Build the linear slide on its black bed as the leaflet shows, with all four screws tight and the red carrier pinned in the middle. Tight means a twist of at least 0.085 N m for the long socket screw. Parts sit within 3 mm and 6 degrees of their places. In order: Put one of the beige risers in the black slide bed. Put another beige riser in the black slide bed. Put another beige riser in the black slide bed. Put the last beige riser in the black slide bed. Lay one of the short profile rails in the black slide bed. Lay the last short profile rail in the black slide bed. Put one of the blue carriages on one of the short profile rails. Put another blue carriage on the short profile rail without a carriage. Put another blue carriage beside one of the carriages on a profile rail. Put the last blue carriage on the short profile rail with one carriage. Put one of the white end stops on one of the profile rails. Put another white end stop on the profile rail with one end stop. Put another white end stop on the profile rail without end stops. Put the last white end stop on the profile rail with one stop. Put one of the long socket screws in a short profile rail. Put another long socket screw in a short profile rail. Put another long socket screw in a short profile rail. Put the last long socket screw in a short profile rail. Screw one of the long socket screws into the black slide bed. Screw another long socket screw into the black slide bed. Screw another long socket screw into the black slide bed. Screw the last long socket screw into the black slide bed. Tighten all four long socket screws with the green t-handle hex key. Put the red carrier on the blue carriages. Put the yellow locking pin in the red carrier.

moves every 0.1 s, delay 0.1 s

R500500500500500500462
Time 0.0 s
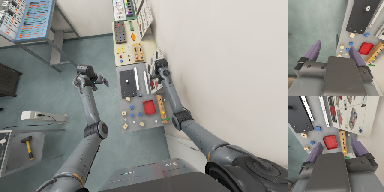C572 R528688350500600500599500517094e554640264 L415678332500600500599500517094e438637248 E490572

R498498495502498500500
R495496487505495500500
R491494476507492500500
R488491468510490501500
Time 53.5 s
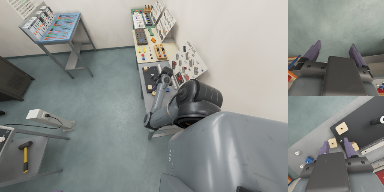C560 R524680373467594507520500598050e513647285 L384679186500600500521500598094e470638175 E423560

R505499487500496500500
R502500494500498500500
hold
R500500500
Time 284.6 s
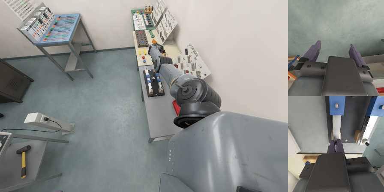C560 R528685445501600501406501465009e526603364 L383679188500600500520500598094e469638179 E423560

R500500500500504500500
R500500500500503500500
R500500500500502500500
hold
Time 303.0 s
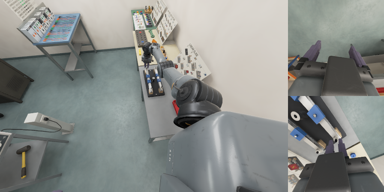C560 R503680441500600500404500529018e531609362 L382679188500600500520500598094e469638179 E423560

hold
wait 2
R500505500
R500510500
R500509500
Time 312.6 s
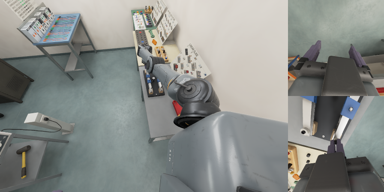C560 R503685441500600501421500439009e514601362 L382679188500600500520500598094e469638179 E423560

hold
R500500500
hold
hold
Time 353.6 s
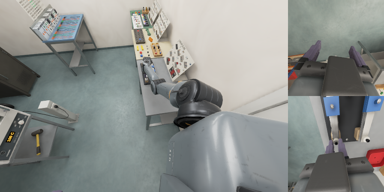C560 R508704429501600500589499546018e527630343 L384678189500600500521500598094e470638179 E423560

R500500500500443501500
R500500500500442500500
R500500501500442500500
R500500500500442501500
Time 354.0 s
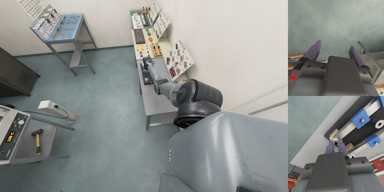C560 R508705429501600500520499598018e532630345 L384678189500600500521500598094e470638179 E423560

R500500500499442501500
R500500500500442500500
R500500501500447500482
R500500500499470500500
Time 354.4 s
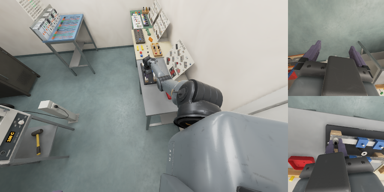C560 R508705429500600501437500577018e536625351 L384678189500600500521500598094e470638179 E423560

R499499500499497501500
R499500499500526501500e496510490
R498501500501548501500
R498500500501557500500
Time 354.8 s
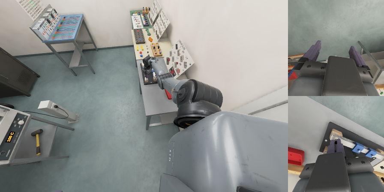C560 R508705429500600500445500583009e535627348 L384678189500600500521500598094e470638179 E423560

R498500501500559500500
R498500501500559501500
R498500501501559501500
R498500502501559501500
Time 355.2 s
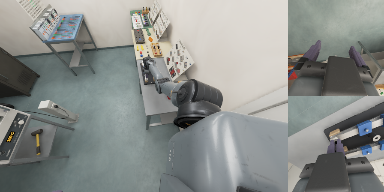C559 R506704431501600500529500596009e528630345 L380677192500600500522500598094e467637181 E423560

R498500502501559500500
R498500502501559500500
R498500502501559501500
R499500502501559501500
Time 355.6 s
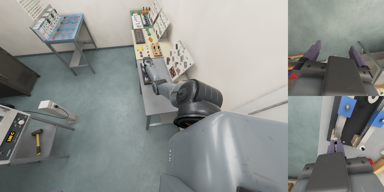C559 R506704431501600500588499548009e525629345 L380677192500600500522500598094e467637181 E423560

R499500502501559500500
R499500502501559500500
R499500502501559501500
R500500502501559501500
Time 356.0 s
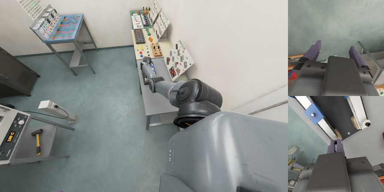C559 R506704431501600500588499453009e517623348 L380677192500600500522500598094e467637181 E423560

R500500502501559500500
R500500502501559500500
R500500502501559500500
R500499501501559500500
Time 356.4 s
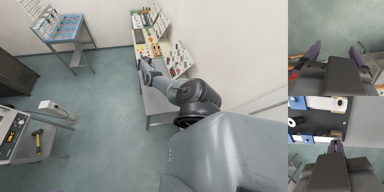C559 R506704431501600500530500405009e514617353 L380677192500600500522500598094e467637181 E423560

R500499501501559500500
R500499501500559500500
R499499501500555500514
R499499501500537500510
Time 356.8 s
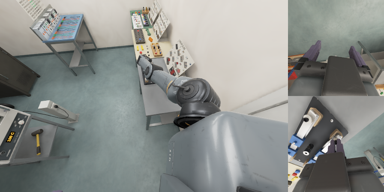C559 R506704431501600499437500423009e514607359 L380677192500600500522500598094e467637181 E423560

R500499501500516500500
R500499501501505500500
hold
hold
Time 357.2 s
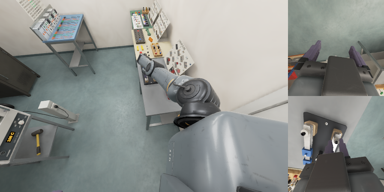C561 R505708425500600500421501439019e515611353 L383682184500600500521500598094e470641174 E423560

R500500500
hold
hold
hold
R500500500500475500500
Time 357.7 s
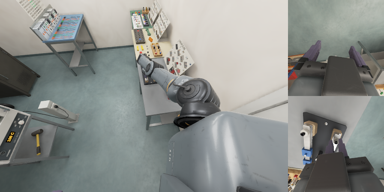C561 R505708425501600500421501439019e515611353 L383682184500600500521500598094e470641174 E423560

R500500500499450500500
R500501500499443500500
R500501500500442500500e498518488
R500500500500442500500
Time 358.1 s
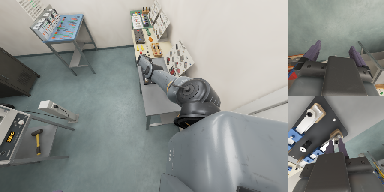C561 R505708425501600500479500402019e514614352 L383682184500600500521500598094e470641174 E423560

R500501499500442500500
R500500501500441500500
R500500500500441500500
R500500500500442500500
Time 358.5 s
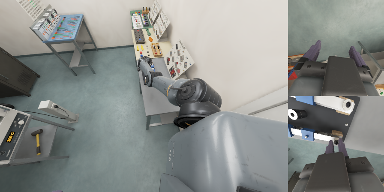C560 R505704431501600500571500430019e514621349 L378677192500600500523500597094e465637181 E423560

R500501500500442500500
R500501500499442500500
R500500500499443500500
R500500500500442501500
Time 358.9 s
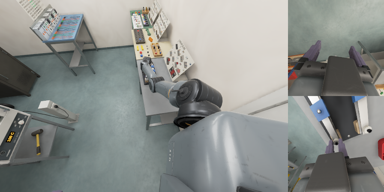C560 R508705429501600500600499502019e522627345 L384678189500600500521500598094e470638179 E423560

R500501500500442501500
R501501500500442500500
R500499500500442500500
R500500500500443501500
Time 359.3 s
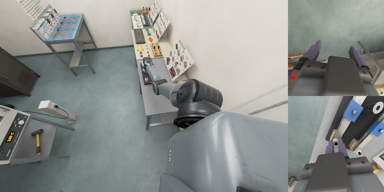C560 R508705429501600501561499580019e528630343 L384678189500600500521500598094e470638179 E423560

R500500500499443501500
R500500500499442500500
R500500501500442500500
R500500500500442501500
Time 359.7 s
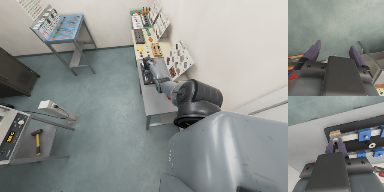C560 R505704430501600500477500597019e529628347 L378677192500600500523500597094e465637181 E423560

R500500500499447501482
R500500500500470500500
R499499500500497500500
R499501499500526501500
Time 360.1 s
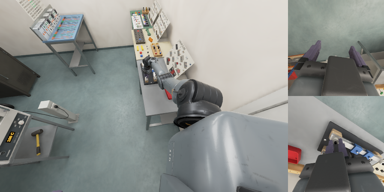C560 R505704430500600500428500569019e532624351 L378677192500600500523500597094e465637181 E423560

R500500501500547501500
R499500501501556500500
R499500501501559500500
R499500501501558500500
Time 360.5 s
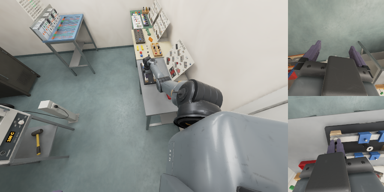C560 R508705429500600500485500599009e534628347 L384678189500600500521500598094e470638179 E423560

R499500501500558500500
R499500502500559501500
R499500502501559501500
R499500502501558500500
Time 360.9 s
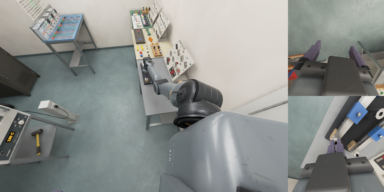C560 R508705429500600500575500566009e529630343 L384678189500600500521500598094e470638179 E423560

R499500502501558500500e484494502
R499500502501559500500
R499499502501559500500
R499499502501558500500
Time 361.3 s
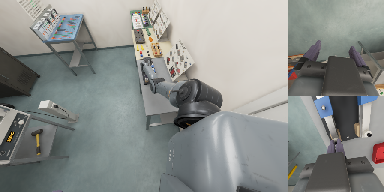C560 R508705429501600500599499484009e522627345 L384678189500600500521500598094e470638179 E423560

R500499502501558500500
R500499502501558500500
R500499502501559500500
R500499502501559500500
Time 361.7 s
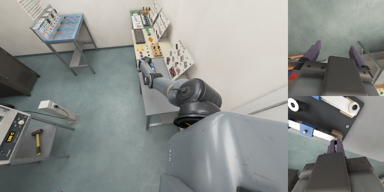C560 R508705429501600500559499420009e518621349 L384678189500600500521500598094e470638179 E423560

R500499502501558500500
R500499501501558500500
R500499501501558500500
R500499501500558500500
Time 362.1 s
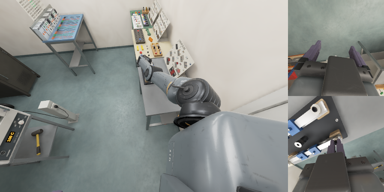C560 R508705429501600500465500406009e516611356 L384678189500600500521500598094e470638179 E423560

R500499501500554500514e503491507
R500499501500535500509
R500499501500516500500
hold
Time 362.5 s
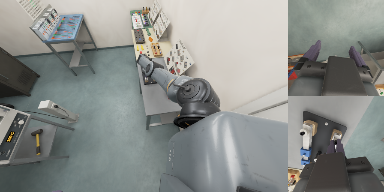C560 R508705429500600499421500439016e517608358 L384678189500600500521500598094e470638179 E423560

hold
hold
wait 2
R500500500500475500500
R500500500500450500500
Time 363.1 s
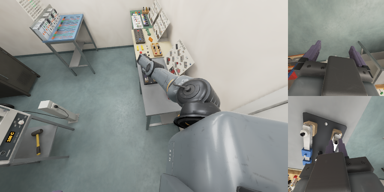C560 R505704430500600499423500436018e513608358 L378677192500600500523500597094e465637181 E423560

R500500500500442500500
R500500500500442500500e498519486
R500500500500442500500
R500501499500442500500
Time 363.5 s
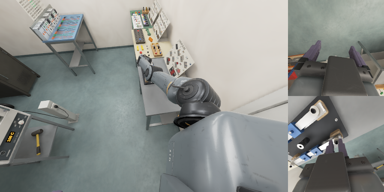C560 R505704431501600500500500400018e512615353 L378677192500600500523500597094e465637181 E423560

R500501500500442500500
R500500500500442500500
R500500500499442500500
R500501500499442500500
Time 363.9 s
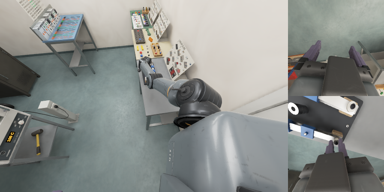C560 R505704430501600501571500429018e515622349 L378677192500600500523500597094e465637181 E423560

R500500501500441501500
R500500500500442501500
R501500500500443500500
R500501500500442500500
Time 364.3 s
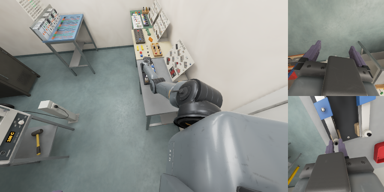C560 R508705429501600500599499513018e525629344 L384678189500600500521500598094e470638179 E423560

R500500500500442501500
R500500500500442501500
R500500501500442500500
R500500500499442500500
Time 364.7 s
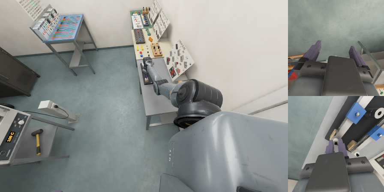C560 R508705429500600501541499591018e531630344 L384678189500600500521500598094e470638179 E423560

R500499500499443500500
R500500500500442501500
R500500500500442501500
R500500500500447500482
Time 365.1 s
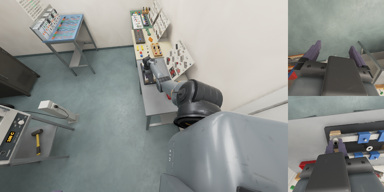C560 R505704430500600500456500590018e532625350 L378677192500600500523500597094e465637181 E423560

R499500501500470500500
R500500500499497501500
R499500499499526501500
R500500500500548500500
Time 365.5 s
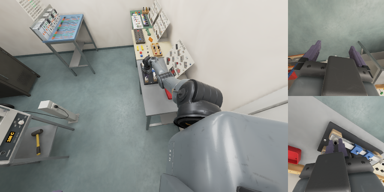C560 R505704430500600500427500569018e533623352 L378677192500600500523500597094e465637181 E423560

R498500501501556500500
R498500501501558500500
R498500501501559500500
R498500501501559501500
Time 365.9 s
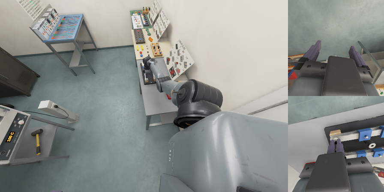C560 R508705429501600500508500600009e533629345 L384678189500600500521500598094e470638179 E423560

R498500502501558501500
R498500502501558501500
R498500502501558501500
R498500503501559500500
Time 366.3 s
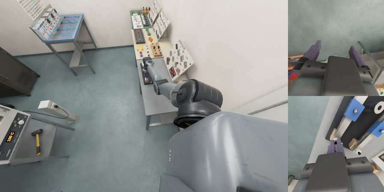C560 R508705429501600500575500566009e529631343 L384678189500600500521500598094e470638179 E423560

R499500503501559500500e483491504
R499500503502558501500
R499500503502558500500
R499499503501559500500
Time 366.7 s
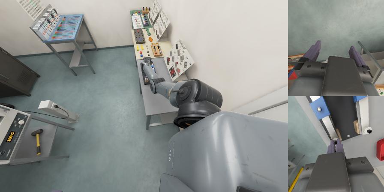C560 R508705429501600500596499473009e521626346 L384678189500600500521500598094e470638179 E423560

R500499503501559500500
R500499503501558500500
R500499502501558500500
R500499502501558500500
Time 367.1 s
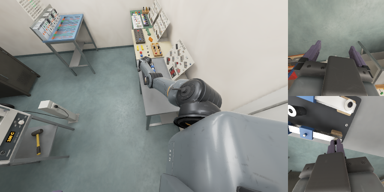C560 R508705429501600499550499414009e517620350 L384678189500600500521500598094e470638179 E423560

R501499502501559500500
R501499502501559500500
R501499501501558500500
R500499501500554500514
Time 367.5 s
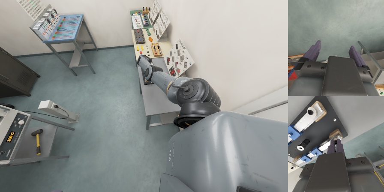C560 R508705429500600500464500407009e516611355 L384678189500600500521500598094e470638179 E423560

R500499501500536500510
R500499501500515500500
hold
hold
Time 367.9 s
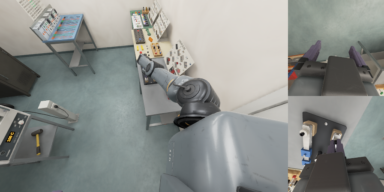C560 R505704430500600500420500440010e514607359 L378677192500600500523500597094e465637181 E423560

R500499500500500500500
R500500499
hold
hold
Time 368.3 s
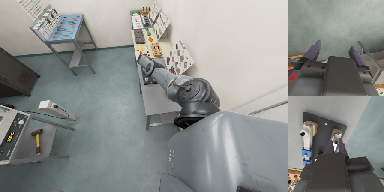C560 R505704430500600500420500441019e513607359 L378677192500600500523500597094e465637181 E423560

hold
R500500500500477500500
R500500500500454500500
R500501500500447500500e496515489
R500501500500446500500
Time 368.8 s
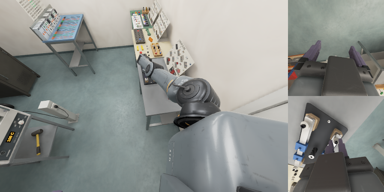C560 R505704431500600500453500412019e512610356 L378677192500600500523500597094e465637181 E423560

R500501499500446500500
R500500500500446500500
R500500500500446500500
R500500500500446500500
